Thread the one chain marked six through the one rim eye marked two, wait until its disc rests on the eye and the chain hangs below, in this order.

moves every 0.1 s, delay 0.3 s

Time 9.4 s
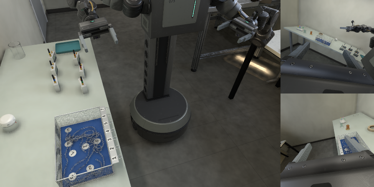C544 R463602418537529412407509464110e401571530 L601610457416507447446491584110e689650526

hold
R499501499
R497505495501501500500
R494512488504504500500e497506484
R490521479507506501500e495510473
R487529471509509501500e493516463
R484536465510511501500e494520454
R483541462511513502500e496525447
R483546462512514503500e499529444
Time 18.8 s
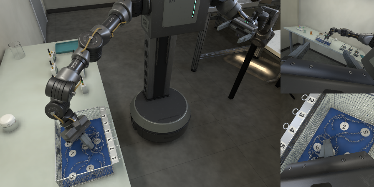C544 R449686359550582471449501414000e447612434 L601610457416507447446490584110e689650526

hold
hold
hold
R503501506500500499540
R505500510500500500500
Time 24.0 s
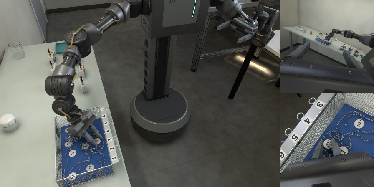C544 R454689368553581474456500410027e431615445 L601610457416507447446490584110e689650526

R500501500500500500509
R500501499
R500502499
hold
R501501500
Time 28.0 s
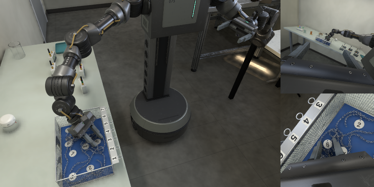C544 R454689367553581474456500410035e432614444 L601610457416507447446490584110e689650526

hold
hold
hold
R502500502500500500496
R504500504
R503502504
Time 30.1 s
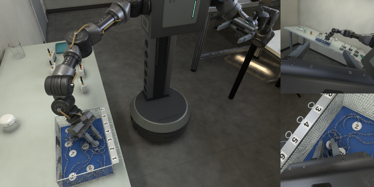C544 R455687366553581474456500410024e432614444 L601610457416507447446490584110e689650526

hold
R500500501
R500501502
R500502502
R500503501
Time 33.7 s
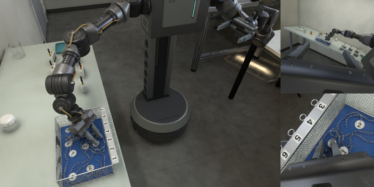C544 R455688368553581474456500410025e430614446 L601610457416507447446490584110e689650526

hold
hold
hold
R500499500500500500496
R502499499
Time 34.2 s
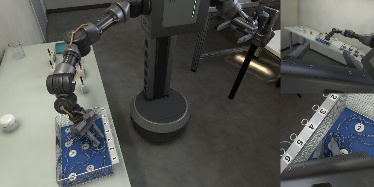C544 R457686367553581474456500410024e431614445 L601610457416507447446490584110e689650526

R504500497
R505501497499500500496
R505502497499500500496
R503503498500500500496
R501504499500500500496
R500505499500500500496
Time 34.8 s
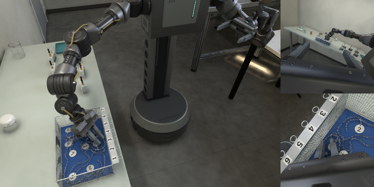C544 R458686366553581474456500410018e432614444 L601610457416507447446490584110e689650526

R500506500500500500497
R500505500500500500497
R500505500
R499504498500500500497
R498504496
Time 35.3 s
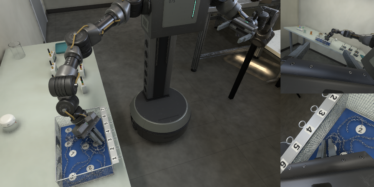C544 R458688365553581473456499410009e433615444 L601610457416507447446490584110e689650526

R500501499
R500502500
hold
R500502501
hold
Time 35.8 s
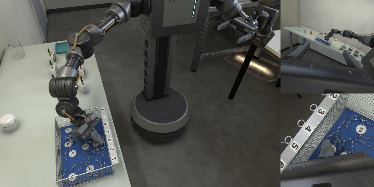C544 R458689365553580474456500410000e434615443 L601610457416507447446491584110e689650526

hold
R498503498
R497503495501500501500
R495503492
R496502491
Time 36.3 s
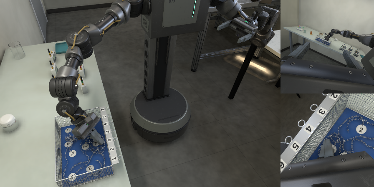C544 R458689365553580473456499410000e433615443 L601610457416507447446491584110e689650526

R496502492
hold
hold
hold
hold
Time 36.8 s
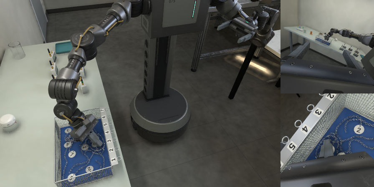C544 R457689363553581474456500410000e440614438 L601610457416507447446490584110e689650526

hold
R500502499500500500540
R500502498500500500540
R500502498500500500540e498498501
R501502499500500500536e497499502
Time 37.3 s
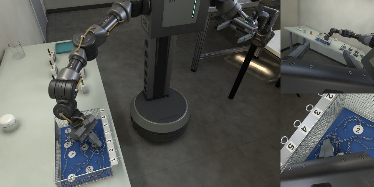C544 R457689362553581474456500410000e441614438 L601610457416507447446491584110e689650526

hold
hold
R500502500
hold
hold
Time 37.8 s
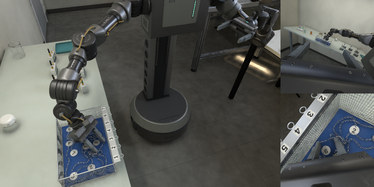C544 R457689362553581474456500410046e441613438 L601610457416507447446491584110e689650526

hold
hold
hold
hold
hold
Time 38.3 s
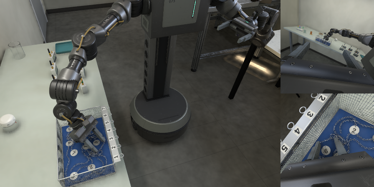C544 R457689362553581474456500410046e441613438 L601610457416507447446491584110e689650526

hold
hold
hold
hold
hold
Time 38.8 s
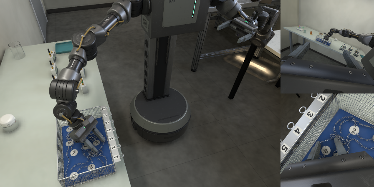C544 R457689362553581474456500410046e441613438 L601610457416507447446491584110e689650526

hold
hold
hold
hold
hold
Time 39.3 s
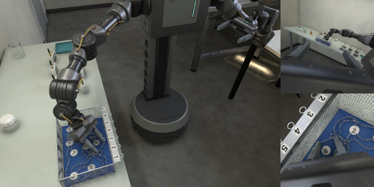C544 R457689362553581474456500410046e441613438 L601610457416507447446491584110e689650526

hold
hold
hold
hold
hold
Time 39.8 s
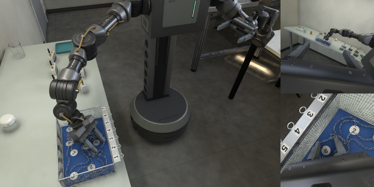C544 R457689362553581474456500410046e441613438 L601610457416507447446491584110e689650526

hold
hold
hold
hold
hold
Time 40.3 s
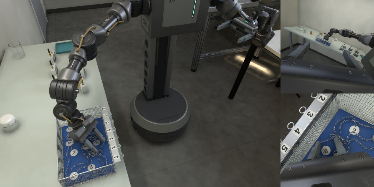C544 R457689362553581474456500410046e441613438 L601610457416507447446491584110e689650526

hold
hold
hold
hold
hold
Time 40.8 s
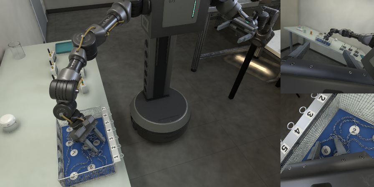C544 R457689362553581474456500410046e441613438 L601610457416507447446491584110e689650526

hold
hold
hold
hold
hold
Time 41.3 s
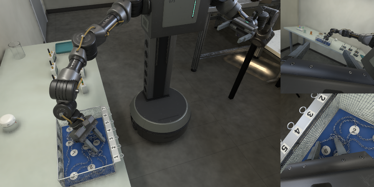C544 R457689362553581474456500410046e441613438 L601610457416507447446491584110e689650526

hold
hold
hold
hold
hold
